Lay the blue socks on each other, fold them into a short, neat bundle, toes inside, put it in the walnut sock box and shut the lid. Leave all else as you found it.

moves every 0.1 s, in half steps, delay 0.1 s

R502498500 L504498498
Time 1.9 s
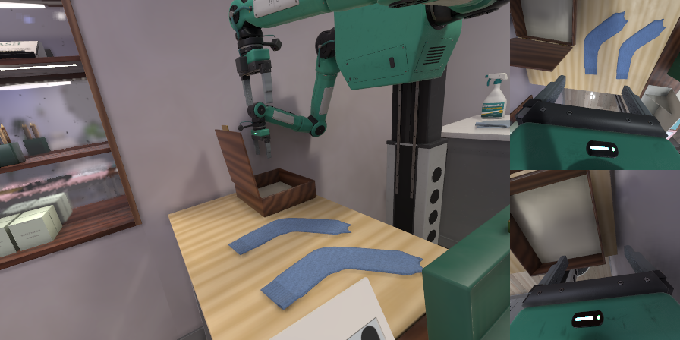C516 R503566525501600500457500590110e579543566 L503502418500600499543500410110e567458352

B502505498
B508516494
B515530489
B521541486
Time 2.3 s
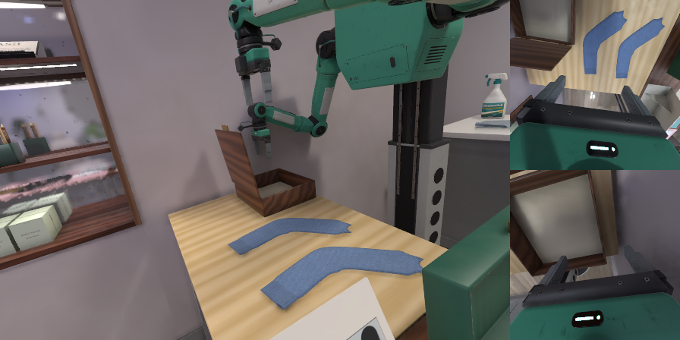C516 R504566522501600499459501591110e581543560 L502501415500600499541499409110e566458346

L502502486 B523546485
B522544485
B517534488
R504500512 B510519493
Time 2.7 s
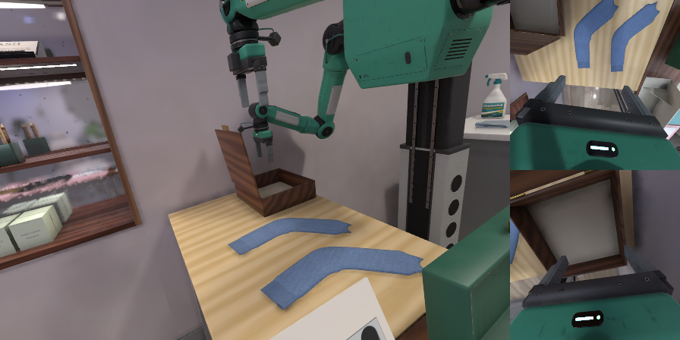C516 R505565503501600501463500593110e584543543 L499502396500600500538500407110e559459330

hold
hold
hold
hold
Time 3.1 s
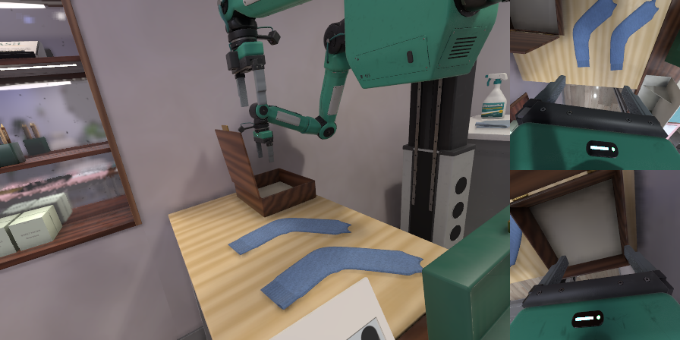C516 R505566506501600499463501593110e584543542 L499501400499600499537499407110e559458328

hold
hold
hold
hold
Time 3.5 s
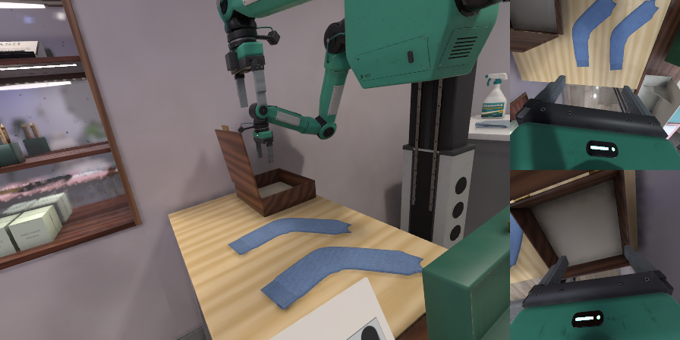C516 R505566504501600500463500593110e584543542 L499502398500600500538500407110e559459328

hold
hold
R502500498 L502500496
R502510498e496512498 L504510496e500514502
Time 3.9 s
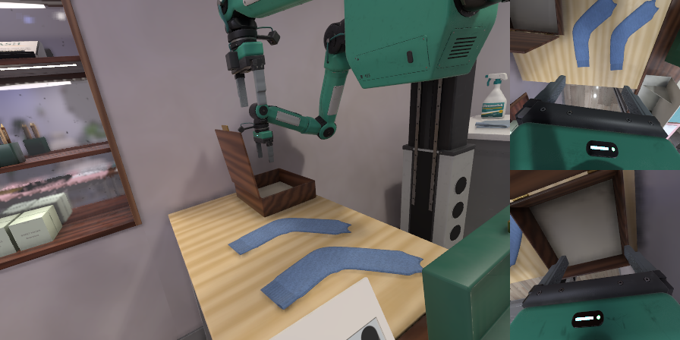C516 R505566505501600500463500593110e584543542 L499502398500600499537499407110e559458328

R502526498e496530498 L504528498e500530502
R504542500e496542498 L504542500e498544502
R502548500e498544498 L502548500e498548502
R502546500e498542498 L502546500e500546502
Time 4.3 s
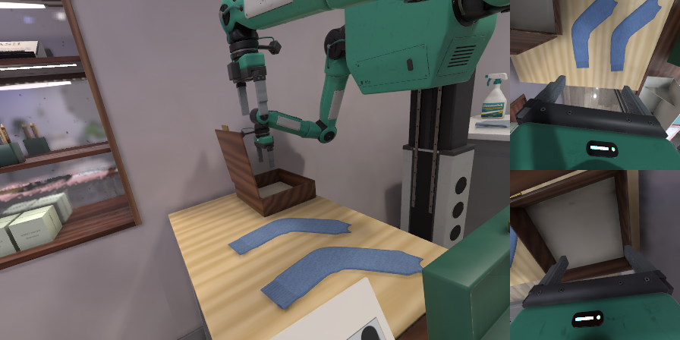C516 R505575505501600500463501593110e584550542 L499511398500600499537499407110e559466328

R504534498e494542498 L504536500e498540502
R504518498e492532498 L504518498e498526502
hold
hold
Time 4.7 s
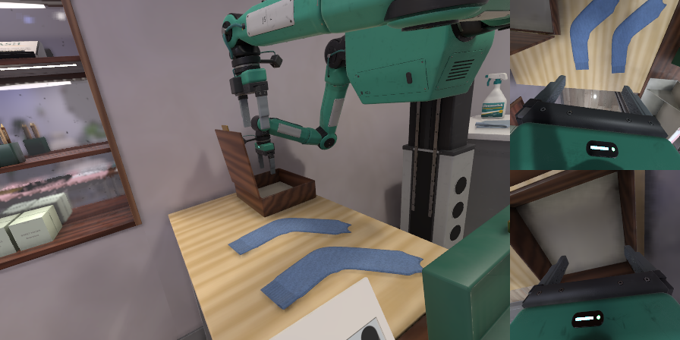C516 R505579505501600500463500593110e584557542 L499515398500600499537500407110e559472328

hold
hold
R525498459502494498488e487490516 L494524502500514500488
R545496418502490494476e469480529 L484548505500530500476
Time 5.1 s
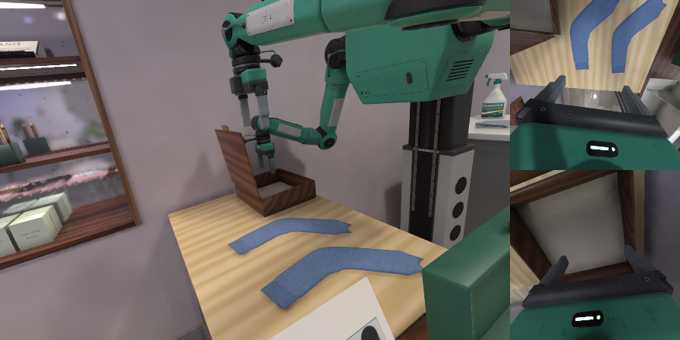C516 R508579499502600501460500592088e583556543 L498518399500600499531499405098e558472329

R557496402504488494500e455476530 L478560507502536500500
R557496400502488494488e443478520 L478558507502536500487
R559496400502488492500e434480508 L480558507500536500500
R559496400502488492488e428484493 L480556507500536502488
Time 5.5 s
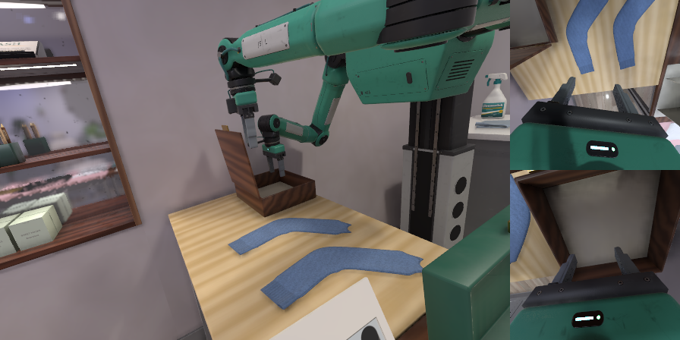C516 R520578479506600503453500588064e572551547 L493531400500600500505500400064e557478333

R559496400500488492500e425486479 L480558507500536502500
R559496400500488492490e423490469 L480558507500536502490
R557496402500486492500e421488459 L480560507500536500500
R555500404500484494494e420488451 L480562507502536500494
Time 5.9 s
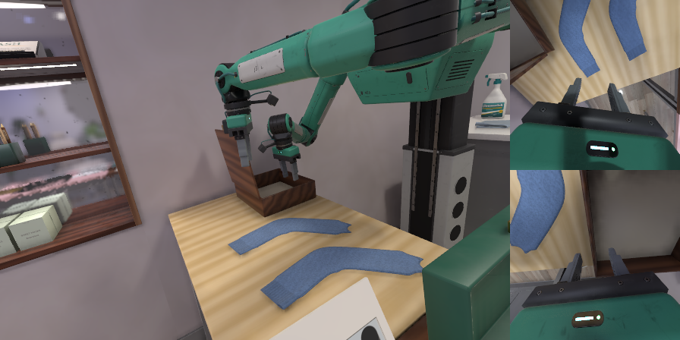C516 R531578459511599505445502583046e557549542 L488544402501600500479500402046e555484337

R551504408498482496500e422484449 L480564509502536502500
R549508412496478498500e426480447 L480568507500536502500
R545512416494474500500e432478446 L478572509500538502500
R543516420494470502500e438478442 L478576509500538500500
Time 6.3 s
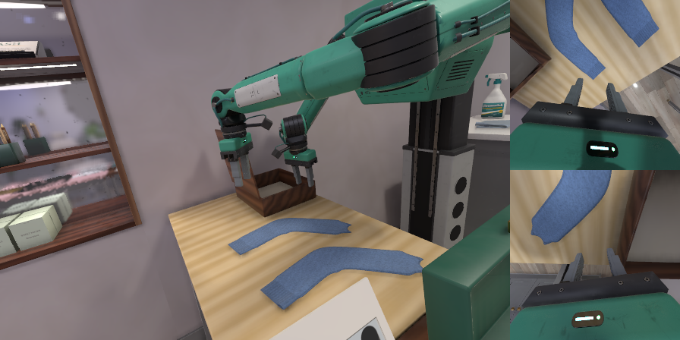C516 R541580441510599505432504573046e542545531 L483559404500600500453500412046e553490344

R539520425494468504500e450484440 L478580509500538502500
R538522429492466506497e470498439 L478580507500538502497
R536524429492466508500e486508436 L478582507502538502500
R538522429494466508500 L478582509502538502500
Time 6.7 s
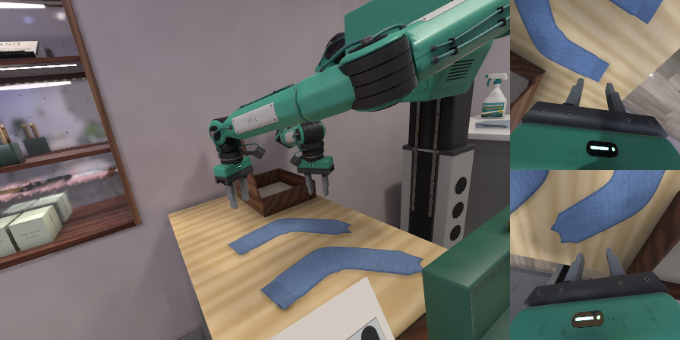C516 R548585426504600502416503554043e535544518 L477576405501600501431501428043e552498353

R538522429494466508500 L478582509500538502500
R534522435494466508500 L480576509500534502500
R521512459496478506500 L488546504500522502500
R510504486 L498516502
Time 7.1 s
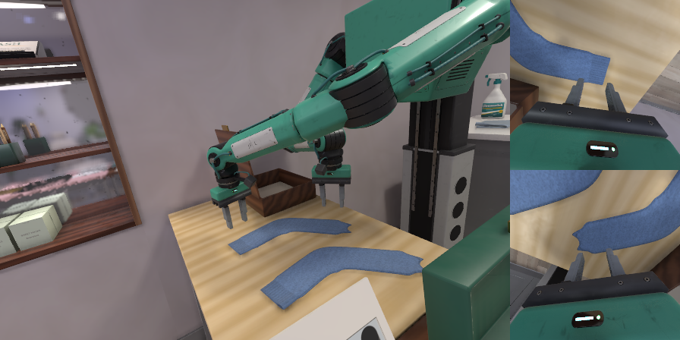C516 R553589416500600500407500537043e535546506 L474589407501600501418501443043e552505365

hold
R502498500
hold
hold
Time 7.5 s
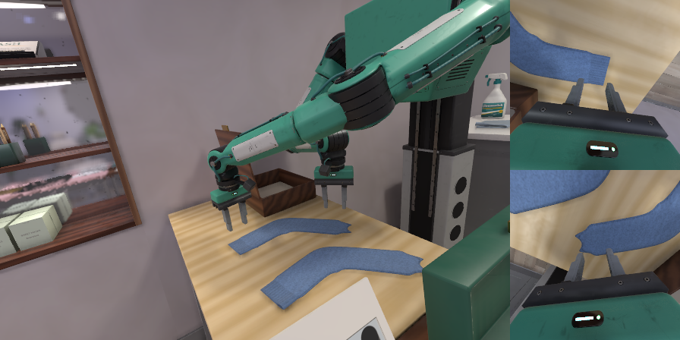C516 R553589416500600500407500537043e535546506 L474589407500600500418500443043e552505365

hold
R504498498 L504496498
hold
hold
hold
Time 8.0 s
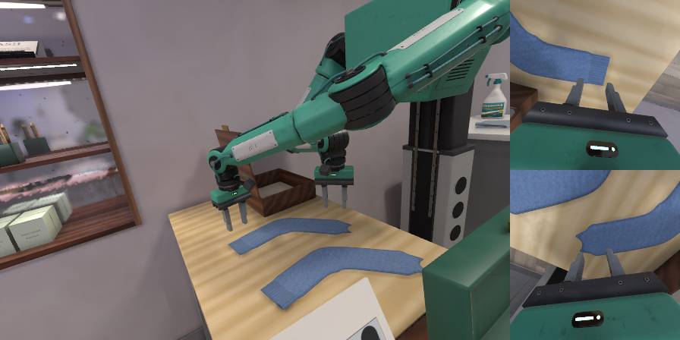C516 R554589415500600500407500537043e535546506 L474589406500600500418500443043e552505364

R506534498 L500532496
R508568496 L500564492
R510580498 L502574494
R508566498500500500500 L500562494
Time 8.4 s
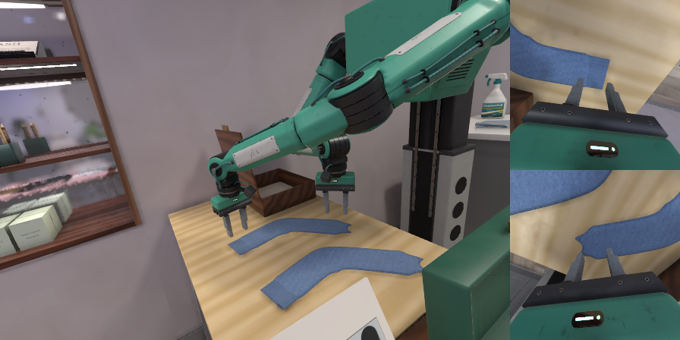C516 R554598415500600500407500537043e538548506 L473598405501600501418501443043e553510371

R506552498 L502550498
R504538498 L504536498
R504520500 L504518498
hold
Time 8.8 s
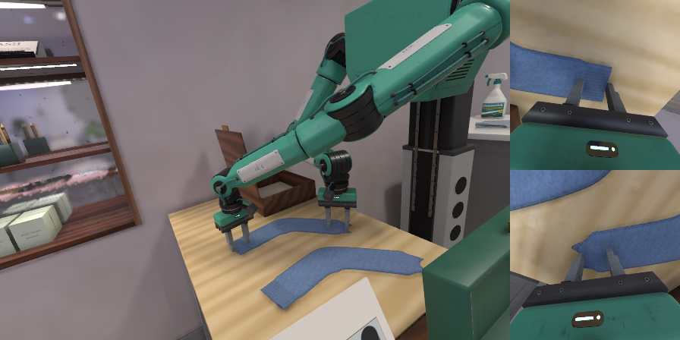C516 R555607414500600500407500537043e541549506 L473606405500600500418500443043e554513379

L504512498
hold
hold
R498510502500500498497 L508508502500500498497
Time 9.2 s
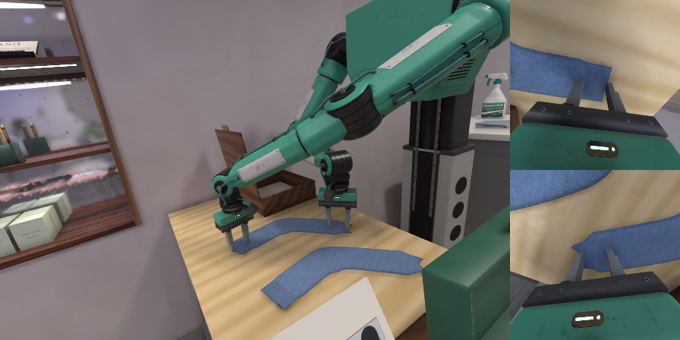C516 R555607414499600500407499537043e540550506 L473606405499600500418499443043e554513380

R494506504500500498490 L512506504500502498490
R490506504500500500490 L514506506502502498490
R490506506502500500490 L518506507502500498490
R490506508502500500490 L520506507502498500490
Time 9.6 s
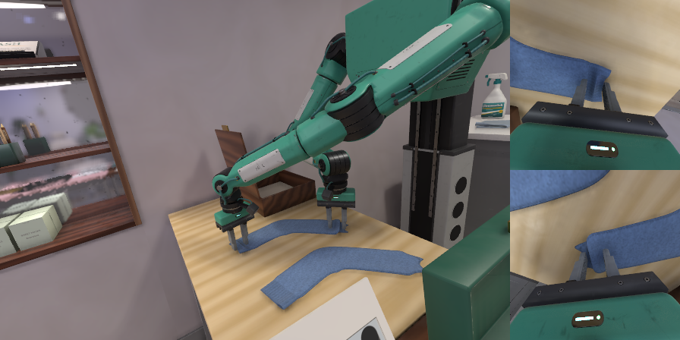C516 R553607415500600500407500537023e540549507 L474606406500600500417500444023e554513377

R490506508500500500490 L518506507500500500490e502500488
R488506508500500500490 L516506507500500498490
R488506506500502500494 L514506508500500498493
R490504506502502500495 L514504506502500498494
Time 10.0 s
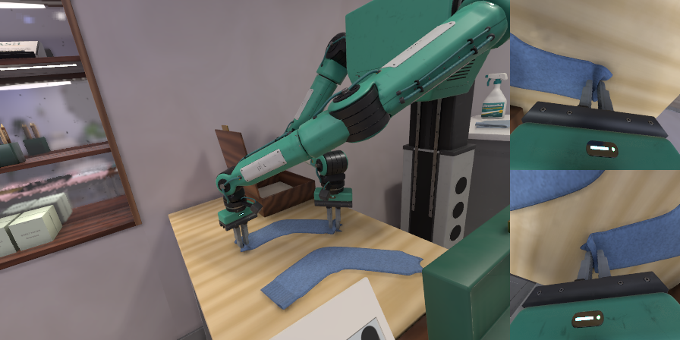C516 R551607416500600499407500537005e539549508 L476606407500600500417499444005e554513374

R496498502 L510496500
R502470494 L512468494
R506436486e481488483 L514436486
R511416476e477484471 L517416475500500500490
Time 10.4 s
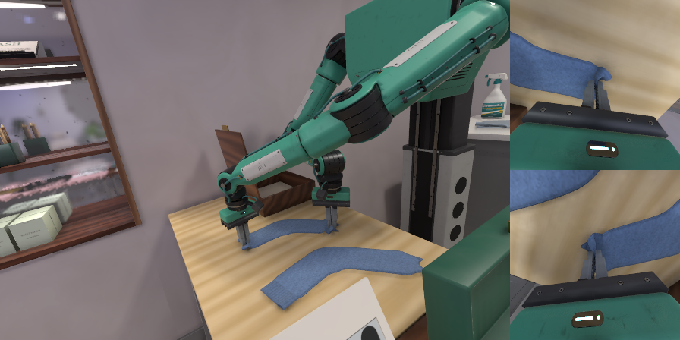C516 R551601415500600500407500538004e537548507 L478600406500600500417500444004e554511365

R517418469 L521414469
R521422459500500500500 L525418459
R522426451 L528422451e511458420
R524428447e477480427 L532426447e515456421
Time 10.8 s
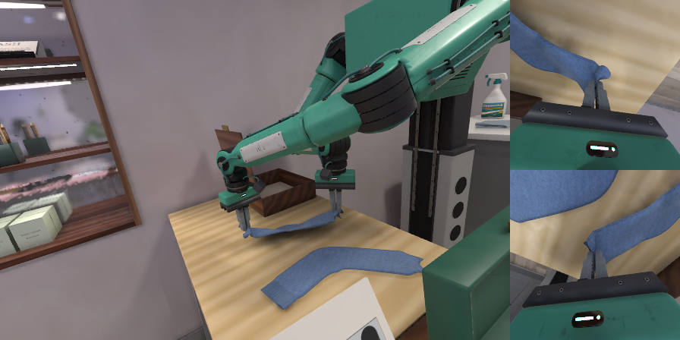C516 R554586408500600500407500538004e535546496 L482586400500600500417500444004e556502348

R524434449e457458425 L532430447
R517456467e464462451 L521454465
hold
R502498502 L504498504
